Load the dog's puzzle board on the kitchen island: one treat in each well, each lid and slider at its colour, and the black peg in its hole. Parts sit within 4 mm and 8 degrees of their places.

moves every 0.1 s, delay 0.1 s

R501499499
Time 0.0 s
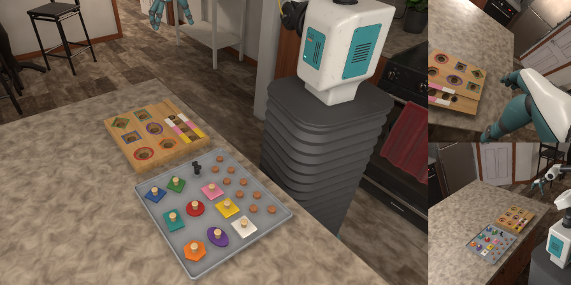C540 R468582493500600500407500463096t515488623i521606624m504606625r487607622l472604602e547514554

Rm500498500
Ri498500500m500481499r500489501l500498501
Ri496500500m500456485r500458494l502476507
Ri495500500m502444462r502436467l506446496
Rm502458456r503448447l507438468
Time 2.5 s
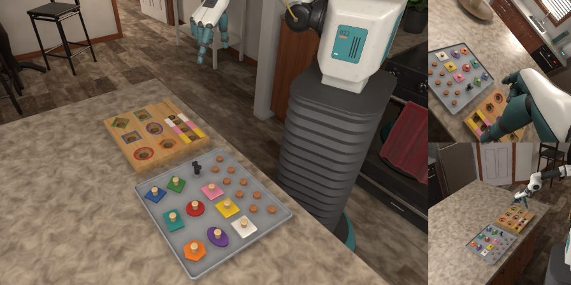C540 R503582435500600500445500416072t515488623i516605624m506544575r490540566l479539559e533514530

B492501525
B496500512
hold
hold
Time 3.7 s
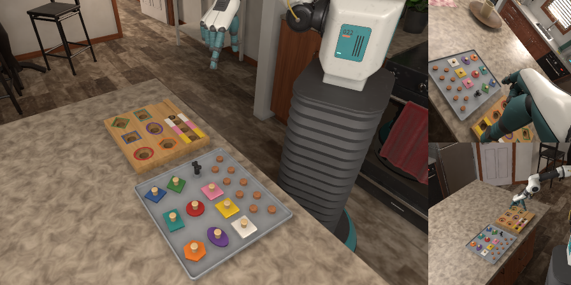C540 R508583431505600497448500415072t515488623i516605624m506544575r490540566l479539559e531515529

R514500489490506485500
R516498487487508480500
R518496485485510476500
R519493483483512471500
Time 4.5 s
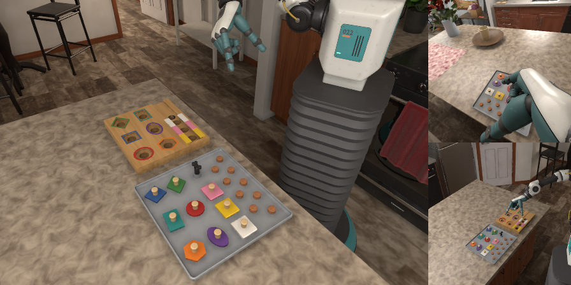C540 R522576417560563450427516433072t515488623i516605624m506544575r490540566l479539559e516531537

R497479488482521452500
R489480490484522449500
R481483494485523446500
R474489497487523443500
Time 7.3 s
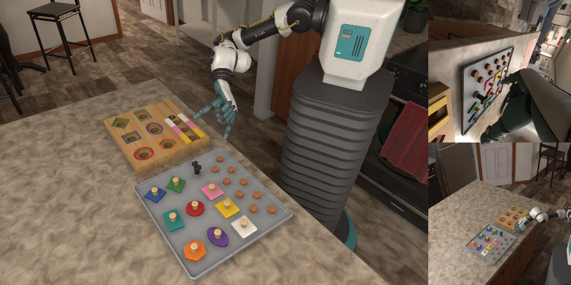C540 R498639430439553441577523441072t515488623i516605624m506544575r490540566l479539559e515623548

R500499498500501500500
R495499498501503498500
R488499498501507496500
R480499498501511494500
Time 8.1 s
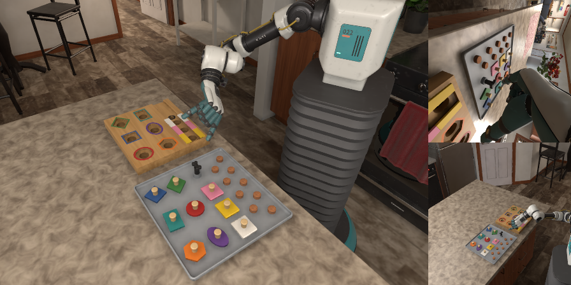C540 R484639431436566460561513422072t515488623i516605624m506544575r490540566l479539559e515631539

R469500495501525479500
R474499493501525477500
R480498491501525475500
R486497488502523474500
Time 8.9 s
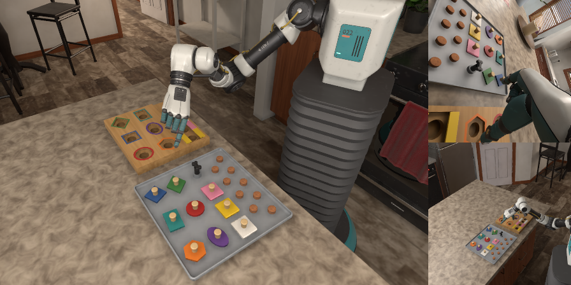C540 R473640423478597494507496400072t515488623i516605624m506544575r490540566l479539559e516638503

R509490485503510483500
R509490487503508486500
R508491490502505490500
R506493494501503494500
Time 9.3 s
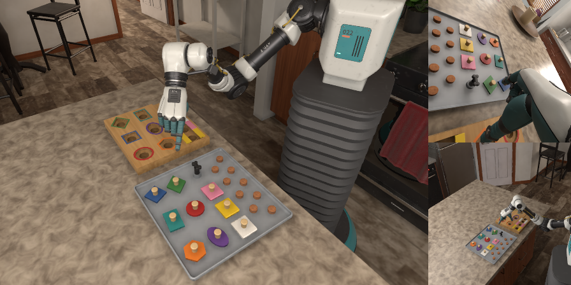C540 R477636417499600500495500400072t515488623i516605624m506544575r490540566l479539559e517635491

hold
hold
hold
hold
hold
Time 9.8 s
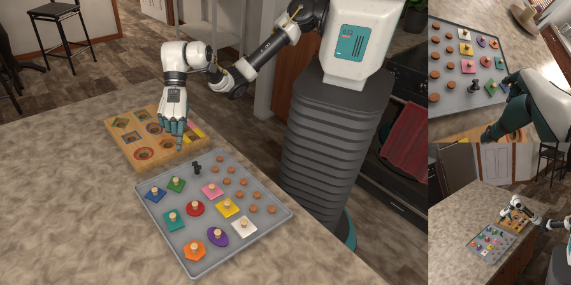C540 R477636417500600500494500400072t515488623i516605624m506544575r490540566l479539559e517635490

R503497500
hold
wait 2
R503495501500501500500t500509501i500491501
R506493501500502500500t500512501i500489501
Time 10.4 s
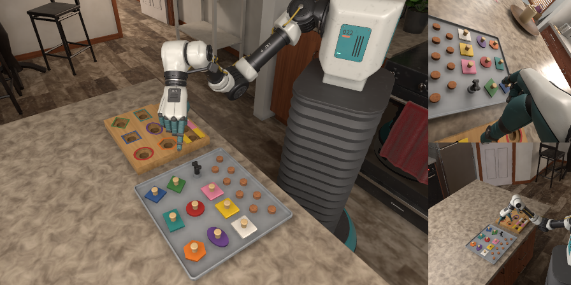C540 R478636417500600500494500400069t515490624i516603625m506544575r490540566l479539559e517635490

R512492502500504500500t500513501i500487501
R518494502500506500500t500512500i500487500
R524495503500508500500t500513500i500486500
R528496503500509500500t500513500i500488500
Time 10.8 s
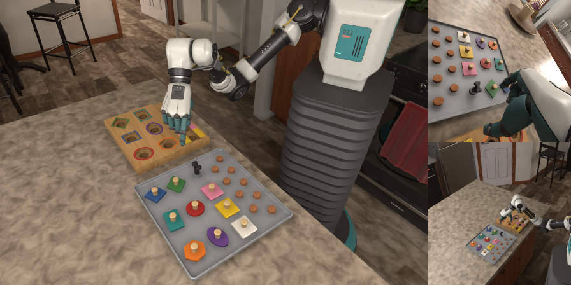C540 R482634418500600500488500401046t515504624i516587625m506544575r490540566l479539559e520637490

R530497503500510501500t500512500i500487500
R530499503501510500500t500511500i500489500
R529503503501510500500t500509500i500495500
R528507503500510500500t500503500
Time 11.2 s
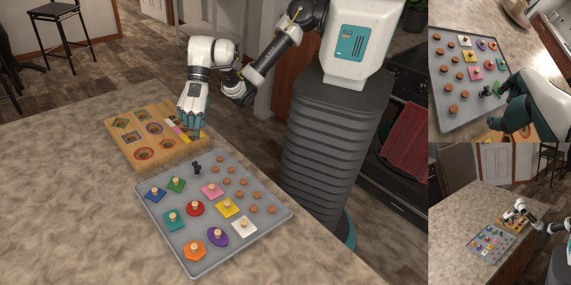C540 R493633419500600500475500403024t515519624i516572625m506544575r490540566l479539559e529644486

R525513504500509500500t501508498i501489498m500500498r500501499
R522518504500507500500t500502500i499497500m500500499r500501500
R517523503501505500500t501514497i501487497m500500499r500500499l500501499
R513525501501504500500t499498501i499503501m500500501r500500501l500500501
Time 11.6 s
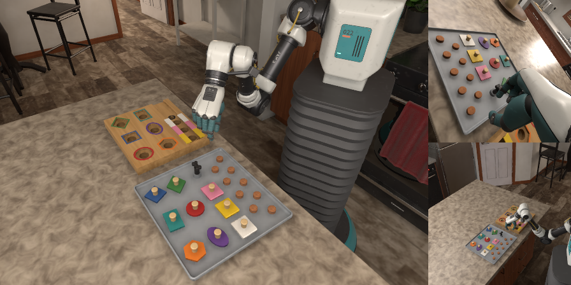C540 R502640421500600500464500407015t516525624i516567625m506544573r490540566l479539559e542652485

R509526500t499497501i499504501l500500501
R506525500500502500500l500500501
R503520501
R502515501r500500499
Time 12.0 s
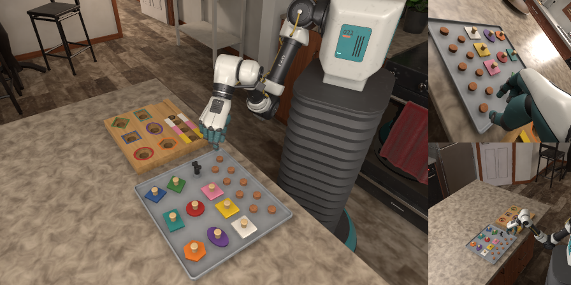C540 R505650421500600500461500408018t515524625i515569625m506544574r490540567l479539560e549656488

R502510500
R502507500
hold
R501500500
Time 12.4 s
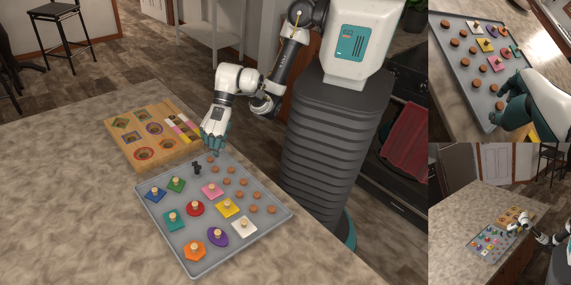C540 R505654421500600500461500408018t515523625i515570626m506544574r490540566l478539560e551657490

hold
hold
R501494500500501500500
R500491500500503500500
R498489500500507501500
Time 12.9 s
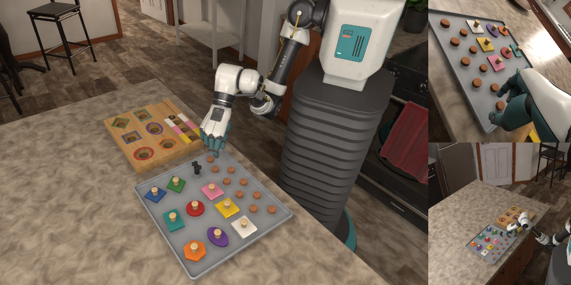C540 R505654421500600500460500408018t515523625i515570626m506544574r490540566l478539560e550657489

R496491500500511501500
R495493499500514500500
R494495499500516500500
R493497499500517500500
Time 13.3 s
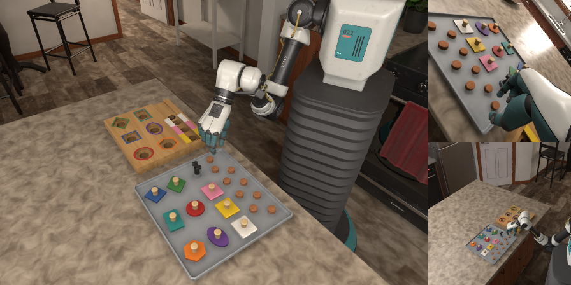C540 R503651421500600500446500416018t515523625i515570626m506544574r490540566l478539560e553656484

R492498499500517501500
R492499499500517501500
R494501499500516500500
R495503500500513500500
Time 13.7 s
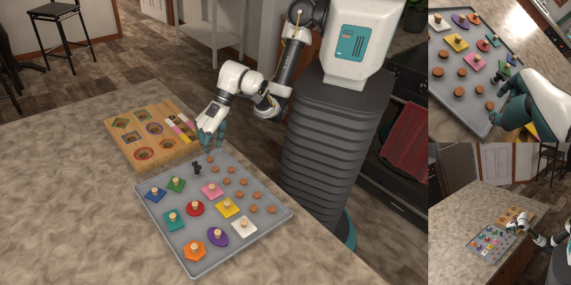C540 R499651420500600500428500430018t515523625i515570626m506544574r490540566l478539560e556655480

R497504500500510500500
R498506500500506501500
R500507500500503501500
R501505501
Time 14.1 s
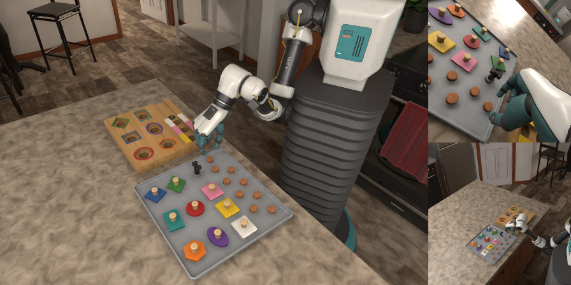C540 R497654420500600500420500440018t515523625i515570626m506544574r490540566l478539560e558656480

hold
R501499500500500500500
hold
hold
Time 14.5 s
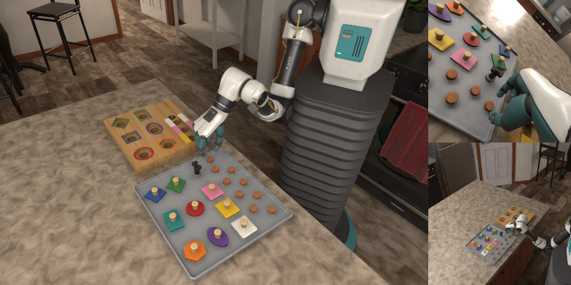C540 R497655420500600500420500440018t515523625i515570626m506544574r490540566l478539560e558656480

R501503500
R501509500
R502513500
R502512500
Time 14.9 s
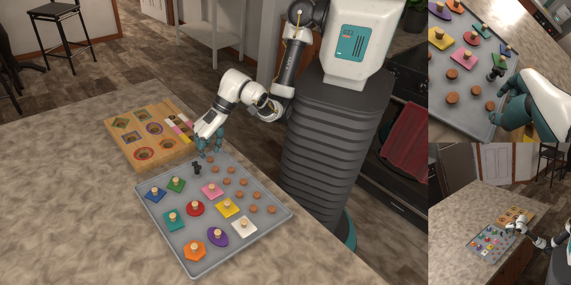C540 R497657420500600500420500440018t515523625i515570626m506544574r490540566l478539560e559657482

R502509500
R501506500
hold
hold
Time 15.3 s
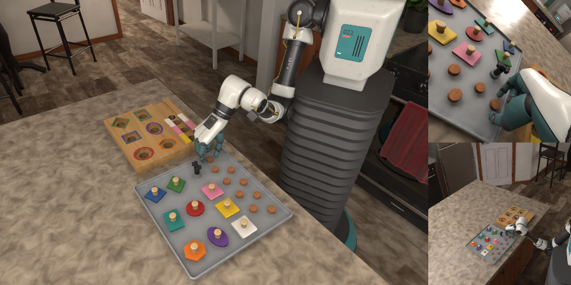C540 R497661420500600500420500440018t515523625i515570626m506544574r490540566l478539560e560658483

hold
Rt500506500i500494500
hold
Rt500506500i500494500
Rt500505500i500494500
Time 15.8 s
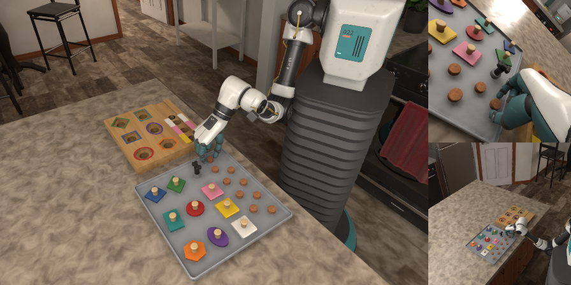C540 R497661420500600500420500440011t515528625i515565626m506544574r490540566l478539560e560658483

Rt500505500i500494500
Rt500502499i500497499
Rt501506498i501494498m500500499r500500499l500500499
Rt501511496i502490496m500500497r500500497l501500497
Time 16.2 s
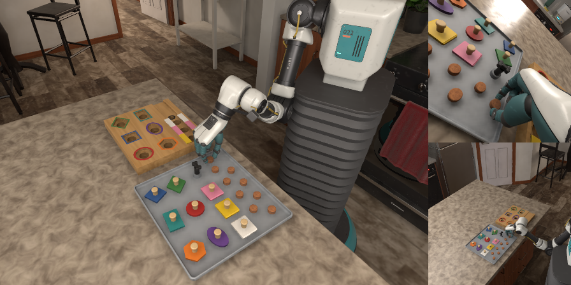C540 R497661420500600500420500440008t515530625i515562626m506544574r490540566l478539560e560658483

R501498500t502513496i502489496
R501493500i502488496m500500497r500500497l501501497
R500485501t501512497m500500497r500500497l501501497
R495476504m500500497
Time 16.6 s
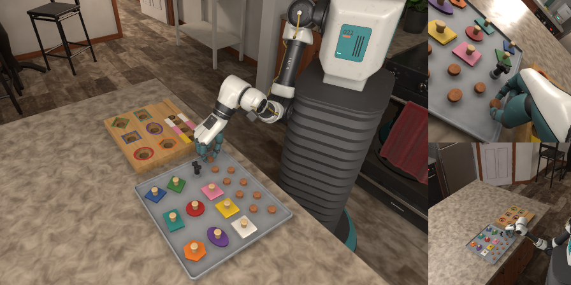C540 R497659420500600500420500440007t515531624i516562625m506544570r490540562l479540556e559657482

R487472508m500500497r500500497l500500498
R473473516
R461478522m500500497r500501497l500500498
R454485527
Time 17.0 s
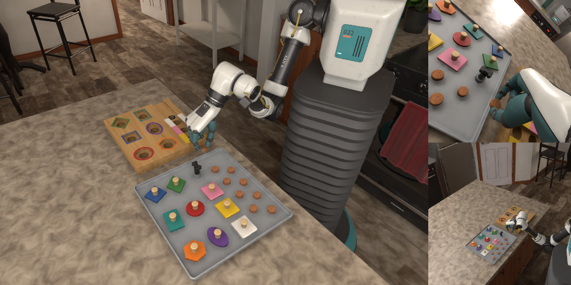C540 R485649426500600500420500440007t515531624i516562625m507544567r490541558l479540553e544654487

R452490528
R453494527m500500497r500501498l500501498
R453495527
R453497527
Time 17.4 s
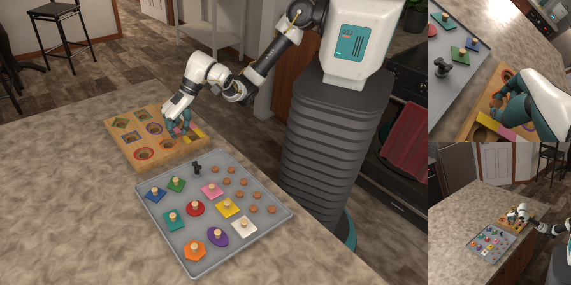C540 R468648436500600500420500440007t515531624i516562625m507544564r490541557l478541551e524645505

R453498527m500501499r499501499l500501500
R452498527
R452498527
R452498527
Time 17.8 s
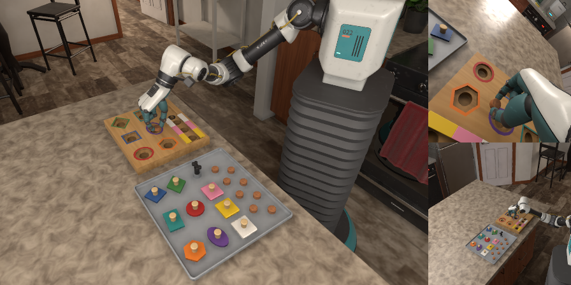C540 R449648446500600500420500440007t515531624i516562625m507545563r490542556l478542551e513634518

R452498527
R453499526
R453501527
R456505525
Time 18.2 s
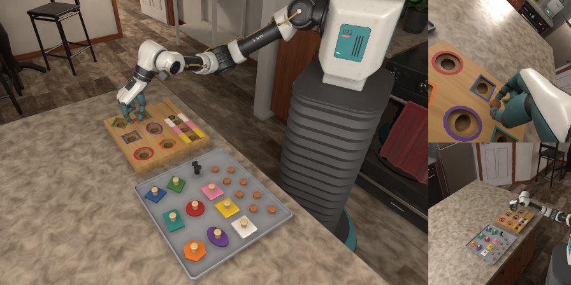C540 R429648456500600500420500440007t515531624i516562625m507545563r490542556l478542551e507625521

R462507522
R474512515
R486514509
R495513504
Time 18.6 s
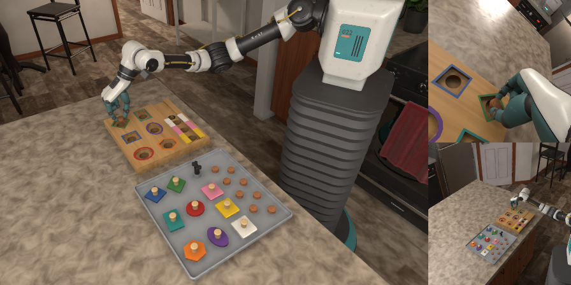C540 R417653463500600500420500440007t515531624i516562625m507545563r490542556l478542551e505622516

R500508502
R502503500
hold
hold
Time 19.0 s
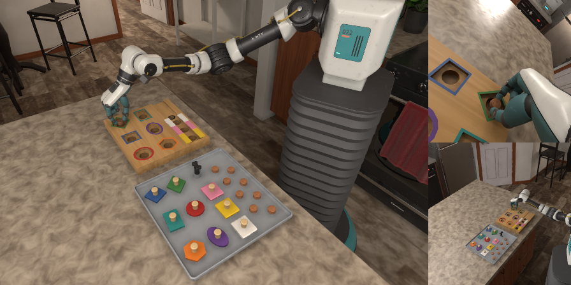C540 R416656463500600500420500440007t515531624i516562625m507545563r490542556l478542551e505623516

hold
R502499500t501506499i501494499
R501500501t501500500i500499500
Rt500498500i500502500
R501497501t500496500i500504500
R502491500t500494500i500507500m500500502r500499502l500499501
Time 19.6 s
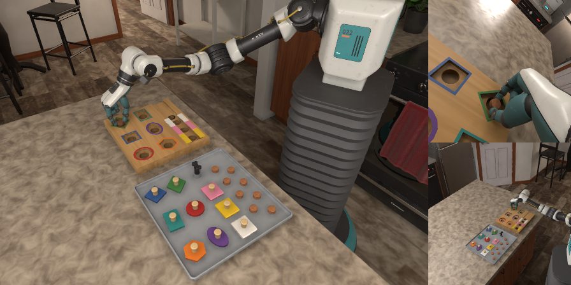C540 R416656463500600500420500440010t516529625i516564626m507545563r490542556l478542551e505623516

R504485499m500501504r500498506l501498505
R512480494t500497500m500498507r500500505l500499503
R523480487m500498508r500499503l501499505
R536484479500499500500m500499507r500500502l501499504
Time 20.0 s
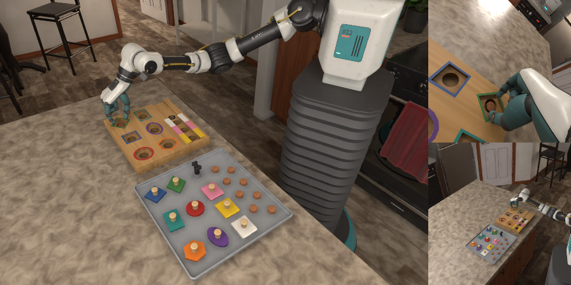C540 R419651462500600500420499440018t515524625i516570626m507544568r490541561l478540555e505623517

R545488472m500499503r500500502
R549493469500498499500m500500502r500500502l500499502
R550495468i499500500r500500502
R550497468500498499500r500500502l500500501
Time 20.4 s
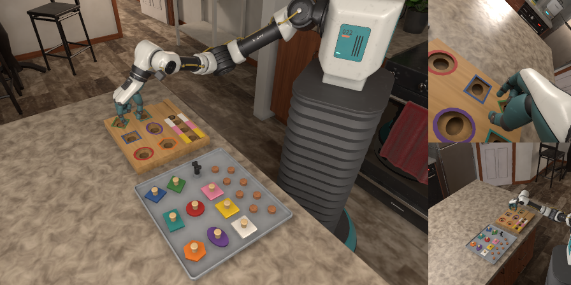C540 R435648451500600500421500439018t515524625i516570626m507543573r490541563l478539559e509629518

R550498468r500500502
R549499469500498500500
R549499469
R549498469500498500500r500500501
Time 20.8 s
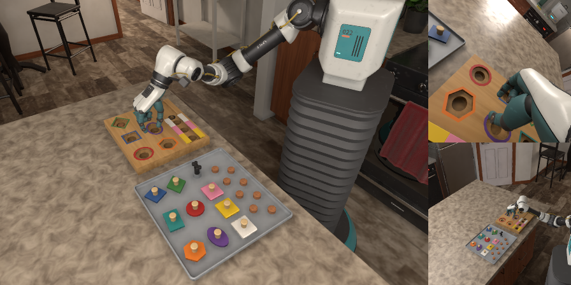C540 R454648439500600500422500437018t515524625i515570626m507543574r490540565l478539559e518639509

R549498468
R550498468
R550499468501499500500
R550500469501498500500
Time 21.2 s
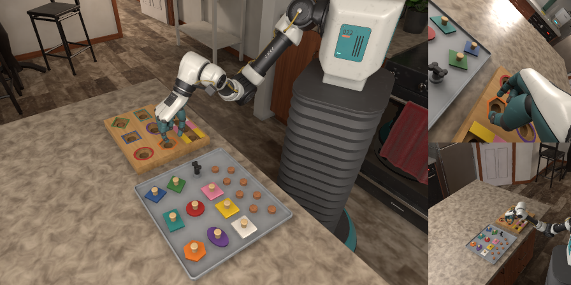C540 R473648427500600500423499436018t515524625i515570626m507543574r490540566l478539559e533649491

R549501469
R547503470500498500500
R543505473
R536508479
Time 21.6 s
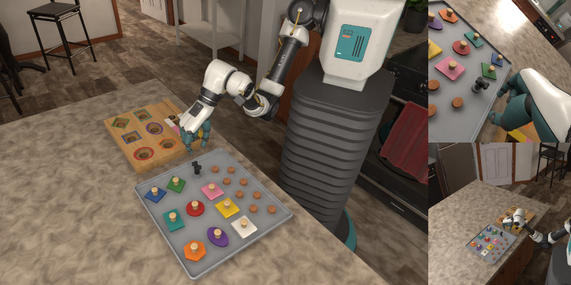C540 R492649415499600500425500434018t515524625i515570626m507543574r490540566l478539559e553652474

R527510484500499499500
R516511491
R507511496
R503506499
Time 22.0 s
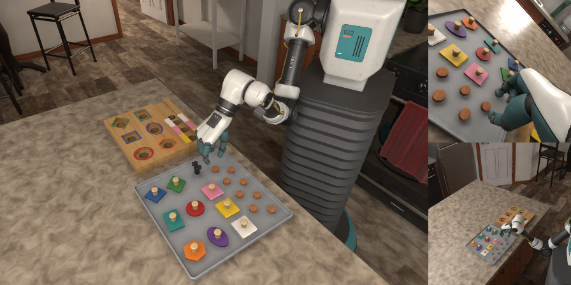C540 R501653409500600500425500434018t515524625i515570626m507543574r490540566l478539559e562652471

hold
R502499500
hold
hold
R501504500
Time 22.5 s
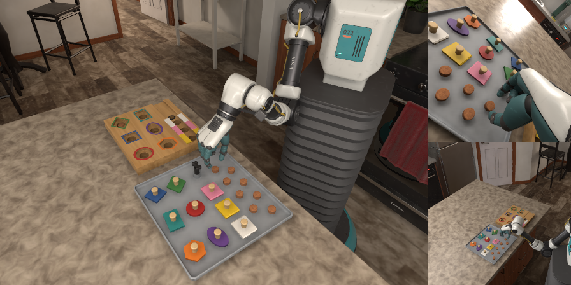C540 R501655409500600500425500433018t515524625i515570626m507543574r490540566l478539559e563653472

R501509500
R501513500
R501512500500500501500
R501509501
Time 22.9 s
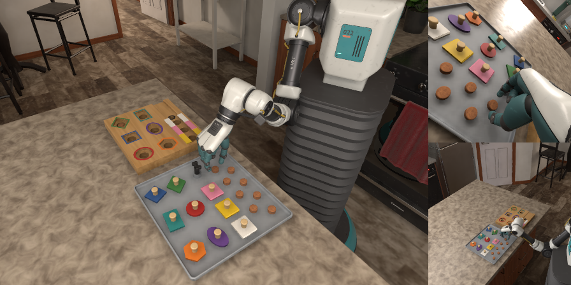C540 R501660409500600500425500433018t515524625i515570626m507543574r490540566l478539559e564654474

R501506501
hold
hold
hold
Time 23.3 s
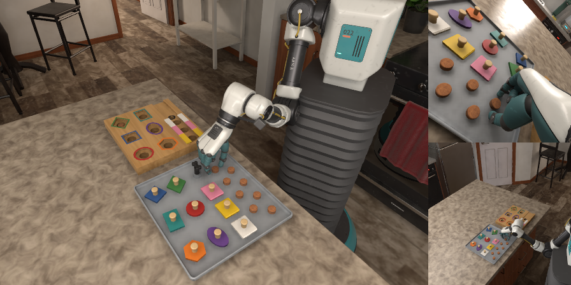C540 R501661409500600500425500433018t515524625i515570626m507543574r490540566l478539559e564655475

Rt499505500i500493500
hold
Rt500505500i501493500
Rt500505500i501493500
Rt500505500i501493500
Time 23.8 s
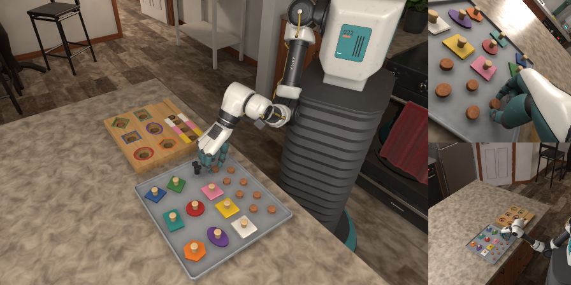C540 R501661409500600500425500433009t515529625i515562626m507543574r490540566l478539559e564655475

Rt500501499i500497499
Rt501505498i501493497m500500499r500500499l501500499
Rt501510497i501490496m500500497r500500497l501500497
R502498500t502513496i502489496
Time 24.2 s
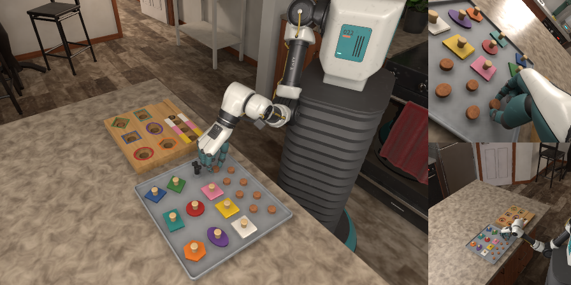C540 R501661409500600500425500433008t515529624i516560625m507543572r490540564l479539558e564655475

R502492500t501513497m500500497r500500497
R500485501m500500497r500500497l501500497
R495476506500502500500m500500497
R488472513500505500500m500500497r500500497
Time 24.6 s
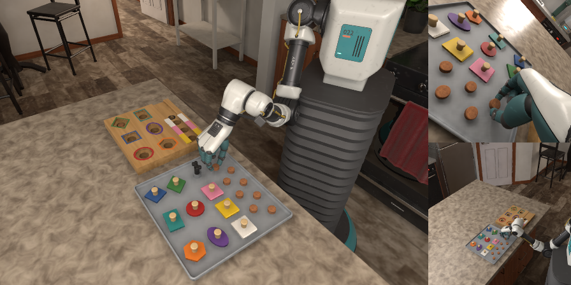C540 R500657410500600500425500434007t515530624i516561625m507544569r490540561l479539555e563654473

R478473524500510500500i501489497m500500497r500501497l500500498
R468478534500514500500
R463485540500516500500m500500497r500501497l500501498
R461490541500517500500
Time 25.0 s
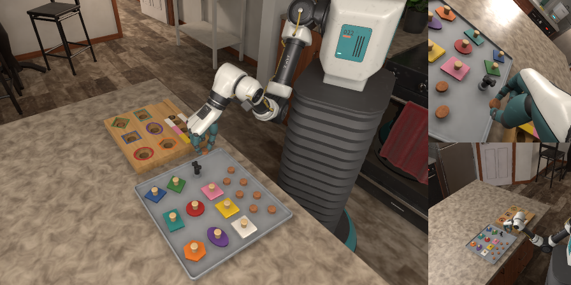C540 R489649421500600500415500447007t515530624i515561626m507544566r490541558l479539553e549652479

R461494542500517500500
R461496542500517500500t501511497i502488496m500501498r500501499l500501499
R461497542500517501500
R461498541500517501500
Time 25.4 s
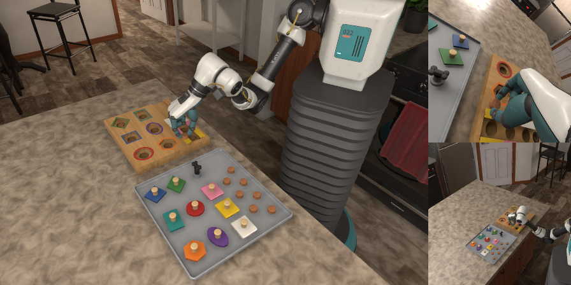C540 R473648437500600500405500468008t515530624i515561626m507544563r490542557l479541551e533650495

R461498541500517500500r499501499l500501499
R461498541500517500500
R461498541500517500500
R461499541501517501500
